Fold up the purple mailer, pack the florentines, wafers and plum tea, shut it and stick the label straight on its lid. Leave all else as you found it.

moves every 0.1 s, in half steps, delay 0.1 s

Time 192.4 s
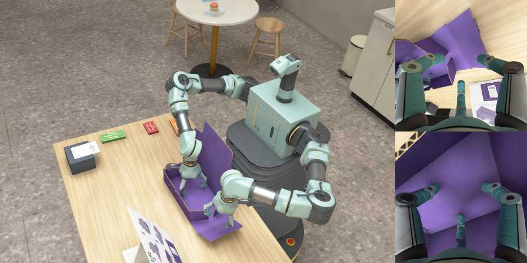C541 R505828526500600501553499585088t500447647i545525648m455525648e491734585 L535807466486595527544530415070t500543646i538479646m463479646e610750438

L520548454539500519500
L517550465539500519500
L512552484539500519500
L505550501537500520500
L495534524527498515500
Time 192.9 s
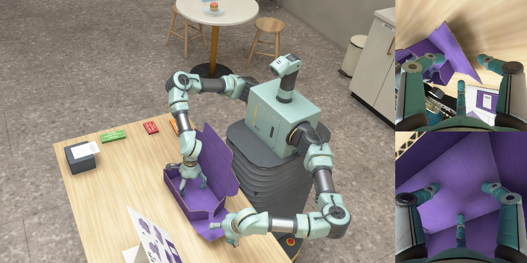C541 R505828526500600501553499585088t500447647i545525648m455525648e491734585 L538818462473581552537559428070t500543646i538479646m463479646e623763435

L484518540517498509500
L476504551507500505500
L474498552505500504500
L480474542e484488500
L486450531e484476500
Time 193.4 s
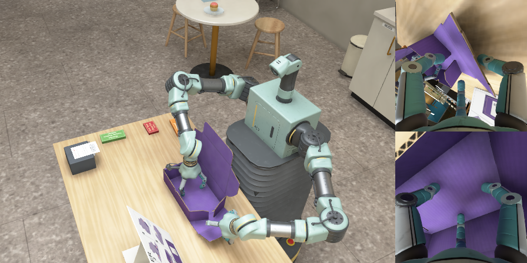C541 R505828526500600501553499585088t500447647i545525648m455525648e491734585 L533817471470577557535564432070t500543646i538479646m463479646e621767436

L485430527503500501500
L485426530505500501500
L482430536508500502500
L480434542510500506500
L476442551513502506500t500496500
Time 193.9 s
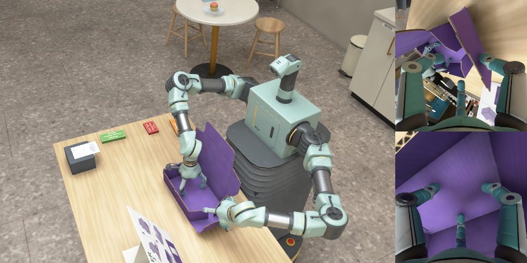C541 R505828526500600501553499585088t500447647i545525648m455525648e491734585 L530804477469574560535567435072t500546646i538479646m463479646e619762436

L472448555514500508500t500495499
L469458562514500508500t500494499
L468466565514500508500
L466474568516500507500
L469482559513500506500t500501500
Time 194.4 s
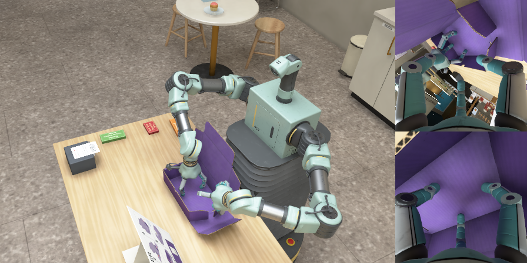C541 R505828526500600501553499585088t500447647i545525648m455525648e491734585 L523795490465566567530575442068t500541645i538479646m463479646e613762436

L494494513503500501500
L523508459493500495500t500502501
L541522419487500494500
L548534408487500494500t500501500
L547536406497500499500
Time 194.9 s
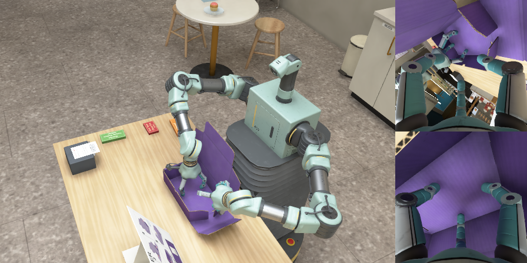C541 R505828526500600501553499585088t500447647i545525648m455525648e491734585 L527797483466568565531573440070t500543646i538479646m463479646e617762436

L549530405506500503500
L550522402512500505500
L551520404
L547532409
L542544420
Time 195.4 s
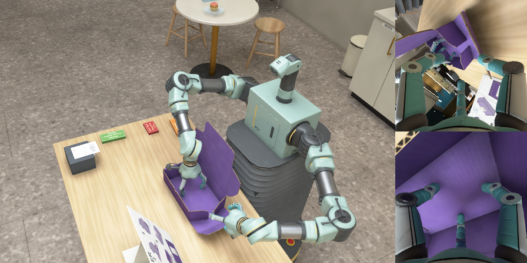C541 R505828526500600501553499585088t500447647i545525648m455525648e491734585 L538803462464564568530577443070t500543645i538479646m463479646e628765435

L527538447
hold
hold
hold
L499498503
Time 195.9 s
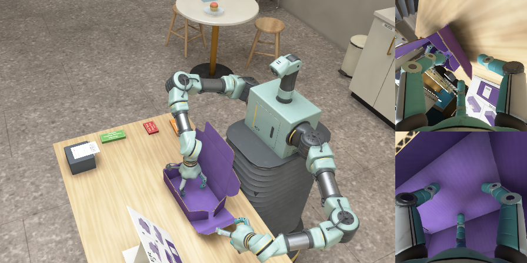C541 R505828526500600501553499585088t500447647i545525648m455525648e491734585 L542808455465564568530577443070t500543645i538479646m463479646e630767435

Lt500514501i498501501m502501501
Lt500513502
Lt500511502
Lt500508501
Lt500508501
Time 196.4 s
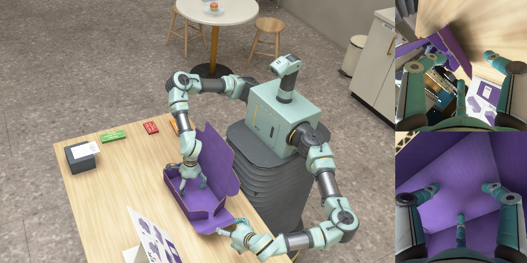C541 R505828526500600501553499585088t500447647i545525648m455525648e491734585 L542808455465564568530576443077t500558648i536480647m464480647e630767435

Lt500508501
Lt500508501
Lt500508500
Lt500509500
Lt500509499
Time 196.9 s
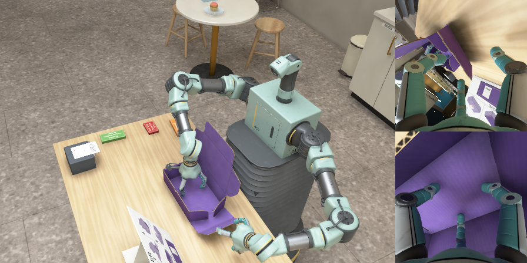C541 R505828526500600501553499585088t500447647i545525648m455525648e491734585 L542808455465564568530576443087t500573648i536480647m465480647e630767435

Lt500509499
Lt500509498
hold
hold
L492500514495500496500
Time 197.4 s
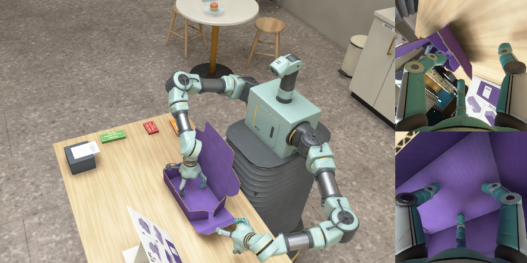C541 R505828526500600501553499585088t500447647i545525648m455525648e491734585 L542808455465564568530576443094t500583646i536480647m465480647e630767435

L484504525489502493500e478484499
L479504535484502488500e469484499
L477506536483502487500e465484499
L480506537485500486500
L478506538485502486500
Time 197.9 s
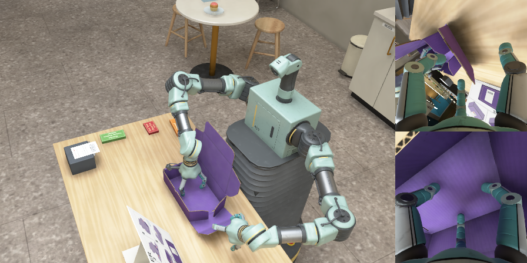C541 R505828526500600501553499585088t500447647i545525648m455525648e491734585 L538810461471573562535568436094t500583646i536480647m465480647e625764435

L478508538484502488500
L477512544482502489500
L478518545483500491500
L475522549483500491500
L475524549486500492500
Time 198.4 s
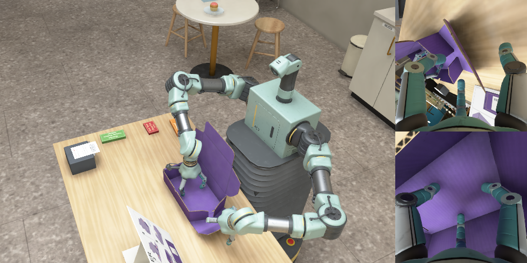C541 R505828526500600501553499585088t500447647i545525648m455525648e491734585 L533814469478582552540557428094t500583646i536480647m465480647e617762436

L474520552487500494500
L474518552488500495500
L474514554490500494500
L474510552491500496500
L475506549494500497500t500501500
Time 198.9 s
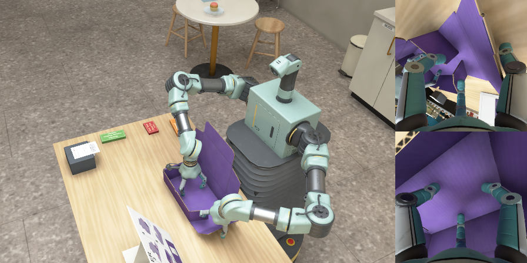C541 R505828526500600501553499585088t500447647i545525648m455525648e491734585 L527818481482588545542548423094t500584646i536480647m465480647e607762437

L479500544491500496500t500505498
L481498539488500495500t500508496i500499500m499499500
L482494533486500492500t500510495m499498500
L485492527484500493500t500508495i500498500m498497499
L490490522483502491500t500503498i500497500
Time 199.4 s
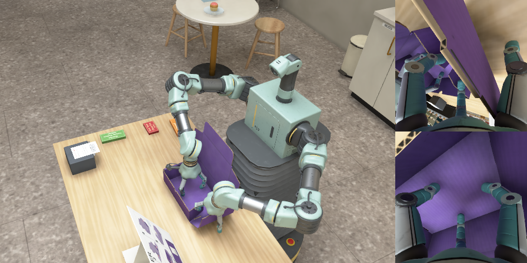C541 R505828526500600501553499585088t500447647i545525648m455525648e491734585 L524818487485592538544540420101t500594641i536480647m464480647e598759440

L492490518483502491500t500495502m499497499
L492490518485500490500t500488506m500497500
L491490517484500493500t500483508i501499500m501498501
L490490519484500493500
L491490517484502493500
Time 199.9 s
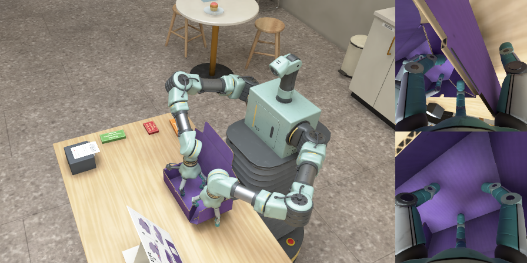C541 R505828526500600501553499585088t500447647i545525648m455525648e491734585 L522816491491596527546528415092t500579648i536478647m464478646e590754443

hold
L497496506494500497500
hold
hold
hold
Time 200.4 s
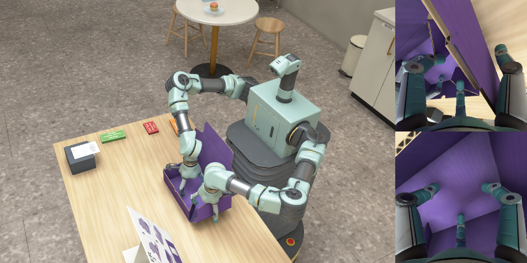C541 R505828526500600501553499585088t500447647i545525648m455525648e491734585 L522815492493597522546522414090t500577649i536478647m465477647e587752445

L497480506509500504500t500498497i495504490m504505490
L495462512518500508500t500490499i492506495m507506495
L494454513526498513500t500474500i480512493m519513493e529508486
L495462512529498514500t500458497i471517482m529517482e530516485
L494470510530498515500t500460494i472516478m529517478e530524485
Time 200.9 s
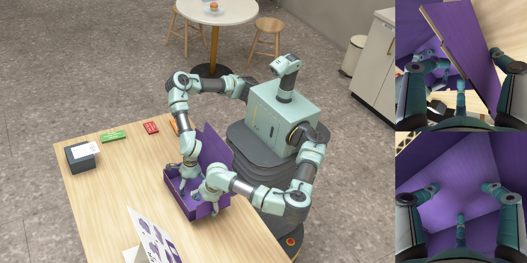C541 R505828526500600501553499585088t500447647i545525648m455525648e491734585 L521809494488593534545536418044t500553649i516490637m484490637e591753443

L493476511530500515500t500469492i479513477m522513477e527528487
L494480513527500515500t500474489i486508489m514508488
L492482514527500515500t500488496i490502497m509502497
L491484517530500515500t500496498i495498501m505498501
L493482516530500515500t500501500i499495503m501495502
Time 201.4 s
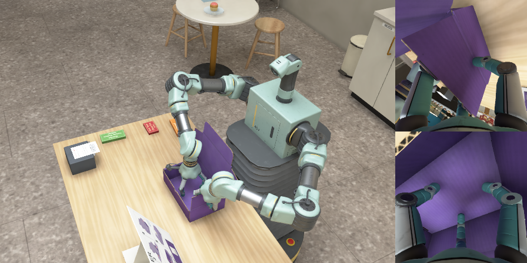C541 R505828526500600502553499585088t500447647i547526648m457525648e491734585 L520805495478583551540556427015t500535645i506501627m494501628e598759440

L510480490523500512500t500502500i502495502m499495502
L526476457516500507500i502496502
L540474429510500506500i500499502m501499502
L547474413509500504500t500491494i490505501m510505501
L548478408509500504500t500478488i501499503m498499503
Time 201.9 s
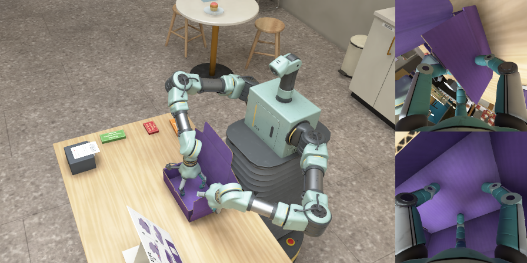C541 R504828526500600501553499585088t500447647i546525648m455524648e491734585 L525800486473575561536567435017t500536644i507497631m494497632e609762437

L548482408509500504500t500486486i516490501m484491501
L547488409509500504500t500502493i522485500m478486500
L546496411509500504500t500511499
L544514412509500504500
L544530417509500504500
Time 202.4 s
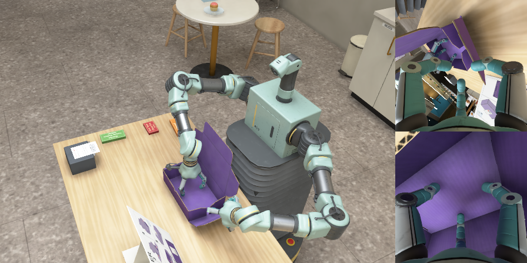C541 R504828526500600501553499585088t500447647i546525648m456524648e491734585 L535798466470569566534572440046t500531633i527484633m473485634e622763435

L543544418509500504500
L539546424509500504500
L528534449
L514516476
L502502496500500500500
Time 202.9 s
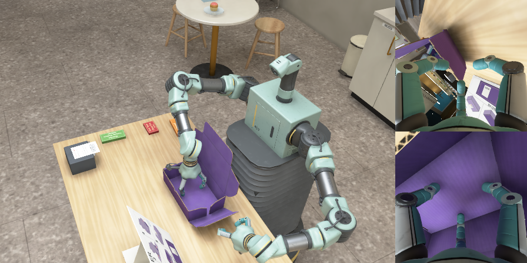C541 R505828526500600501553499585088t500447647i546526648m456525648e491734585 L543806452468564570532577444049t500532633i528483633m472484634e627766435

hold
L499498503
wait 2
L491518517499498503500
L484538532501498506500
L478554545502498508500
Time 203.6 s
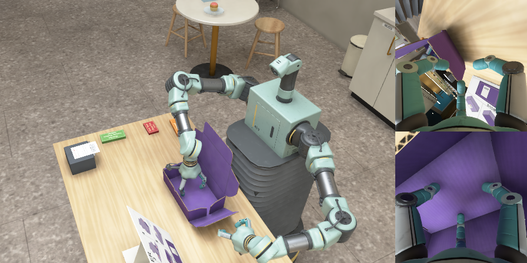C541 R505828526500600501553499585088t500447647i546526648m456524648e491734585 L542809454467564569531577444049t500532633i528483633m472484634e628768435

L478554550502498508500
L474542554
L470528561500500504500
L469510562
L469498559
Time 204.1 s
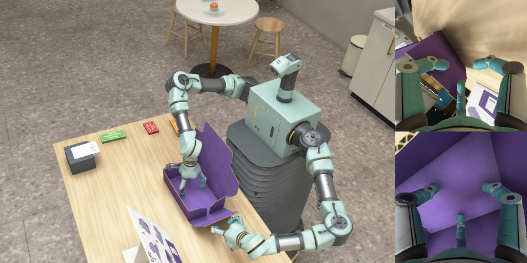C541 R505828526500600501553499585088t500447647i546526648m456524648e491734585 L536818466464562570528579445049t500532633i528483633m472484634e626773436

L474484554
L473476553e477490500
L474472552
L473476553
L472480555i501500501
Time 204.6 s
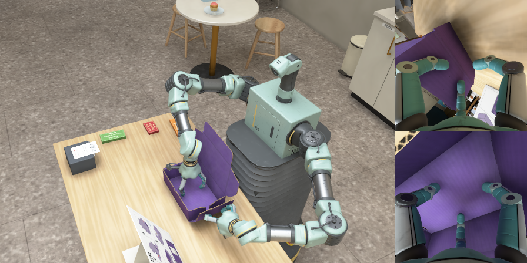C541 R505828526500600501553499585088t500447647i546526648m456524648e491734585 L530814477464562570528579445049t500532633i528483633m472484634e621772436

L473484557
L473486557
L474488554
L481492539
hold
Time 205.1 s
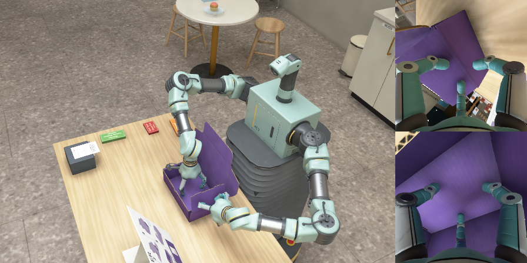C541 R505828526500600501553499585088t500447647i546526648m456524648e491734585 L524811488464562570528579445048t500532633i529484634m472484634e615772436

hold
hold
L489496518494498497500
L478494534486498492500i500499500
L473496541474500487500
L477500532468500484500
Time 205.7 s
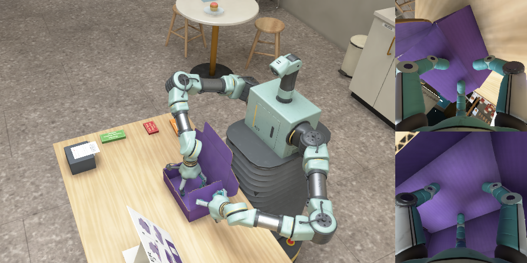C541 R505828526500600501553499585088t500447647i546526648m456524648e491734585 L522811492465565567530576442048t500532633i528484633m472484634e609769437

L482506522464500482500
L487510514463500480500
L487514510461500481500
L488520507461500481500m499499501
L489528504461500481500m498499501
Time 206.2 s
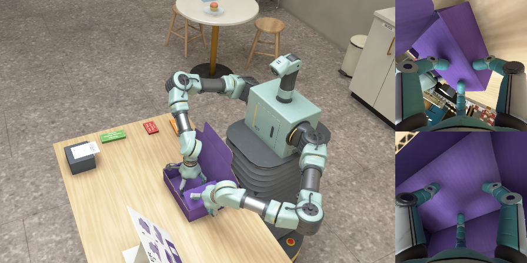C541 R505828526500600501553499585088t500447647i546526648m456524648e491734585 L519812495475585547539553425048t500532633i529484633m473484633e597759440

L490536503461500481500i500499501
L492546502465500483500
L494550501471500486500m498500501
L497540499483498491500m498500501
hold
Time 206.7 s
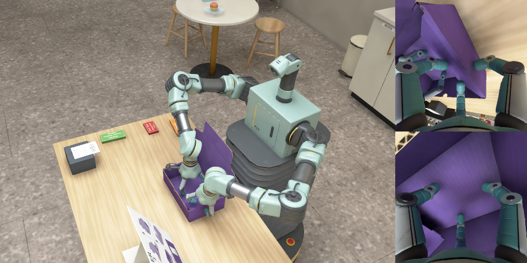C541 R504828526500600501553499585088t500447647i546525648m455524648e491734585 L517822495487596524544527414050t500532633i529482634m471482633e585754445

Li500502501
L502502499499500498500t500500501
Lm499502501
Li500502500
L502504499t500496499i497504499m504504500
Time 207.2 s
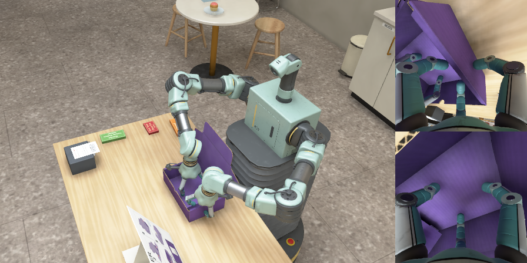C541 R504828526500600501553499585088t500447647i546525648m455524648e491734585 L517822494488597523544526414050t500533634i528482634m471483634e584754446

L502508499496500498500m505503499
L502514496494500497500t500501500
L502516496493500495500
L504518495491500496500i498502499m503503499
L504518495490500494500i495504499m505504499
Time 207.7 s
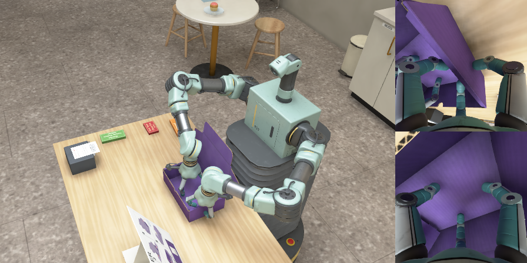C541 R504828526500600501553499585088t500447647i546525648m455524648e491734585 L517824494489597520545522414045t500532634i526485633m475485633e583754446

L504518495490500494500
L503518494490500494500i495503500m504504500
L503516494493500495500i496503500m504503500
L503512494494500497500i496504500m504504500
Li496505500
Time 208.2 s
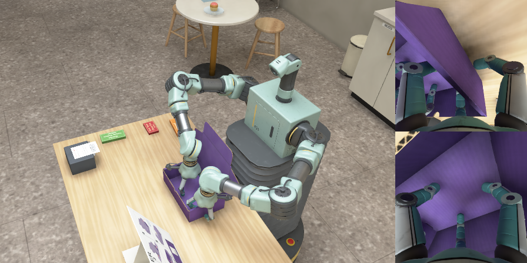C541 R504828526500600501553499585088t500447647i545525648m455524648e491734585 L518828493493599513545515412039t500533634i520485633m480485633e580754448

L505506493i496505499m504506499
Li496506499
L506504490i495506499m504506499
Lm504506499e503498498
L506504490i495507499
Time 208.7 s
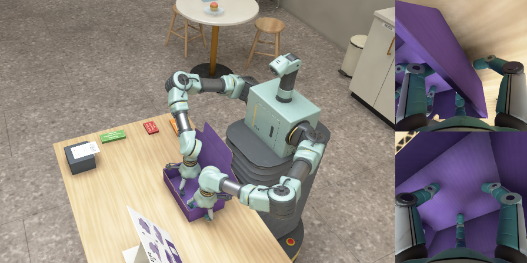C541 R504828526500600501553499585088t500447647i545525648m455524648e491734585 L518828493493599512545514412036t500533634i518485634m482486634e580753448

L506504490i495507498m505507498
Li494508498
L507504489
Li494509497m505508498
L506504487i494509497
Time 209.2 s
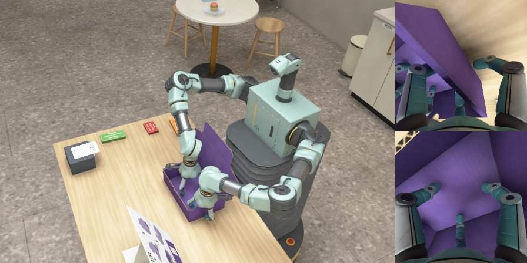C541 R504828526500600501553499585087t500447647i544524648m454523648e491734585 L518828492493599512545514412034t500533634i516485636m484486635e580753448

Li494509497m501505498
Li494509497
Li494509497
L503502494
Li494509497
hold
Li494509497
Li494510497
hold
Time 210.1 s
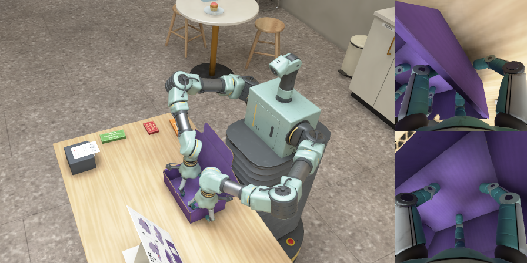C541 R504828526500600501553499585086t500447647i543522648m452522648e491734585 L519828492493599512545514412031t500533634i511487637m484487634e580753448

Li494510497
hold
Li493511496
hold
Lt500495498i492512492m506507495
Lt500487494i483517482m516513487
Lt500480489i475522470m524517477
Lt500483490i477520471m522516478
Lt500480489i479520478m521516481
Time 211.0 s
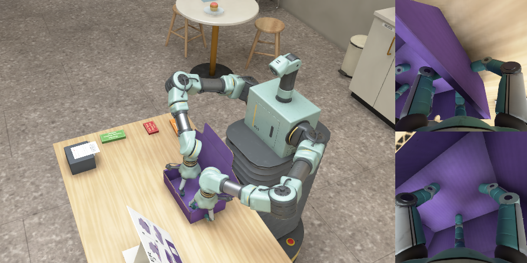C541 R504828526500600501553499585086t500447647i542522648m451522648e491734585 L519829492494599512545514412012t500525631i502495629m490494629e580753448

Li478517477m522513481
Lt500484491i477512479m523509482
Lt500483490i476513477m525510480
L498498504t500482489i475513476m525510479
L496500505t500480487i475513474m526510477
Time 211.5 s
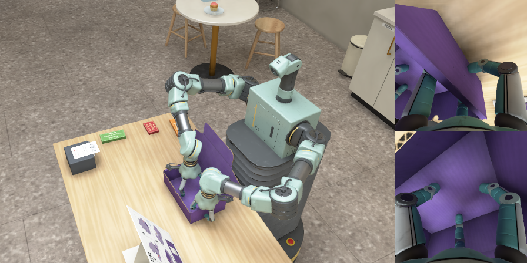C541 R505828526500600501553499585086t500447647i542522648m452522648e491734585 L519828491493599512546513412004t500521632i501500631m491500631e581753448

L495500507m527511476
L494500510
hold
L494502513i475513472m526510475
hold
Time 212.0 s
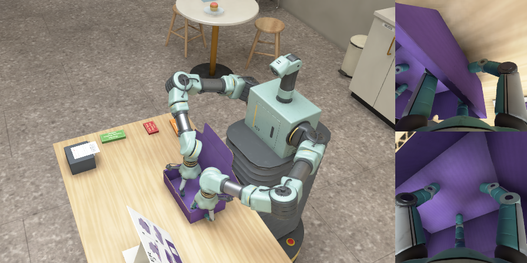C541 R505828526500600501553499585086t500447647i543522648m453522648e491734585 L519828491494599511546513412005t500521632i501501632m492500632e580753448

hold
hold
R502500499i502503499m501503499 L496502509
R505478493i500501500m500501500
R508456486t500499500i501500500m499500500 L499502505
R512436484t500495500i506503500m494503500 L503502501
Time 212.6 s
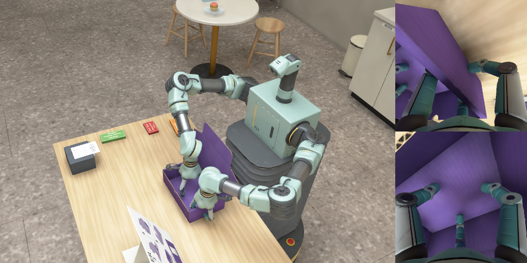C541 R505826525500600500553500585088t500447647i544524648m453524648e492733585 L518828492494599512546513412004t500521632i501500632m492500632e580753448

R515436482492500498500t500486500i514508500m488509500
R515446478487500494500t500480500i519513499m482514499 Lm526511474
R512460477483500491500t500477500i521514499m481514499
R510472478481500490500
R511480480480500489500i508505499
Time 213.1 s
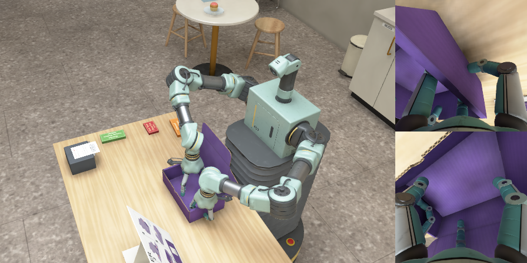C541 R508815519504600492553505585142t500420647i569540647m431539647e492729588 L518828492493599512545513412004t500521632i501500633m492499632e580753448

R511484480478500490500t500498500
R511486480480500489500
R510488481478500490500
R510488481480500489500
R510488481478500490500
